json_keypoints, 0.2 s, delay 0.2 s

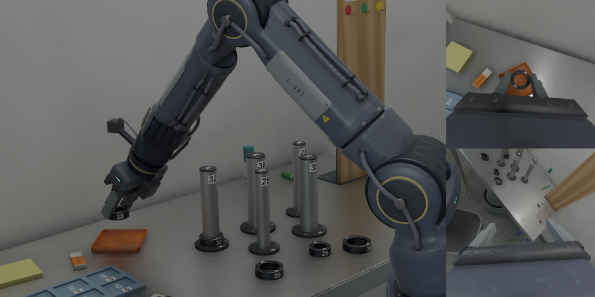R 424 -82 1077, 18 72 -66, 88 17 44, 110. L 322 730 877, 27 56 -78, 90 -44 0, 42. Camera -887 290 1332, 95 18 -26, 17 -98 -4
{"right": {"points": [401.9, -168.9, 1156.9, 366.7, -93.4, 1048.8, 481.5, -70.7, 1105.4]}, "left": {"points": [289.0, 663.4, 971.5, 349.4, 716.6, 877.3, 293.7, 744.0, 877.5]}}

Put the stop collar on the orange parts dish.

{"right": {"points": [401.7, -169.2, 1156.8, 366.7, -93.6, 1048.7, 481.4, -71.0, 1105.5]}, "left": {"points": [289.6, 664.0, 944.5, 345.6, 719.4, 850.3, 298.6, 742.5, 850.5]}}
